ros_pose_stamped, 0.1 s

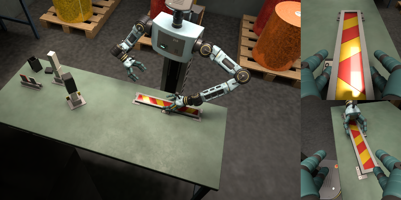R 327 -106 169, -2 82 -57, 100 2 0, 89, tips 19 -53 131, 19 53 131, -19 53 131, -19 -53 131. L 352 141 35, 19 -80 -57, -97 -23 0, 83, tips 19 50 131, 19 -49 131, -19 -43 132, -19 42 132. Base. Camera 1228 444 1297, -53 -27 -80, -51 86 5
right_pose: {position: {x: 0.3272, y: -0.1058, z: 0.1690}, orientation: {x: -0.621, y: -0.633, z: -0.324, w: 0.330}}
right_gripper: {position: 0.0891}
right_thumb: {thumb_x: 0.0186, thumb_y: -0.0526, thumb_z: 0.1308}
right_index: {index_x: 0.0186, index_y: 0.0527, index_z: 0.1308}
right_middle: {middle_x: -0.0186, middle_y: 0.0527, middle_z: 0.1310}
right_ring: {ring_x: -0.0186, ring_y: -0.0529, ring_z: 0.1308}
left_pose: {position: {x: 0.3517, y: 0.1414, z: 0.0353}, orientation: {x: 0.697, y: -0.549, z: 0.363, w: 0.285}}
left_gripper: {position: 0.0831}
left_thumb: {thumb_x: 0.0186, thumb_y: 0.0499, thumb_z: 0.1309}
left_index: {index_x: 0.0186, index_y: -0.0494, index_z: 0.1313}
left_middle: {middle_x: -0.0186, middle_y: -0.0426, middle_z: 0.1321}
left_ring: {ring_x: -0.0186, ring_y: 0.0423, ring_z: 0.1323}
base: {forward: 0.0000, left: 0.0000, turn_left: 0.000}

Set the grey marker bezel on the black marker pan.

right_pose: {position: {x: 0.3274, y: -0.1058, z: 0.1689}, orientation: {x: -0.621, y: -0.633, z: -0.324, w: 0.330}}
right_gripper: {position: 0.0895}
right_thumb: {thumb_x: 0.0186, thumb_y: -0.0521, thumb_z: 0.1307}
right_index: {index_x: 0.0186, index_y: 0.0530, index_z: 0.1308}
right_middle: {middle_x: -0.0186, middle_y: 0.0531, middle_z: 0.1309}
right_ring: {ring_x: -0.0186, ring_y: -0.0526, ring_z: 0.1312}
left_pose: {position: {x: 0.3526, y: 0.1390, z: 0.0507}, orientation: {x: 0.697, y: -0.549, z: 0.362, w: 0.286}}
left_gripper: {position: 0.0837}
left_thumb: {thumb_x: 0.0186, thumb_y: 0.0501, thumb_z: 0.1309}
left_index: {index_x: 0.0186, index_y: -0.0498, index_z: 0.1312}
left_middle: {middle_x: -0.0186, middle_y: -0.0236, middle_z: 0.1311}
left_ring: {ring_x: -0.0186, ring_y: 0.0243, ring_z: 0.1303}
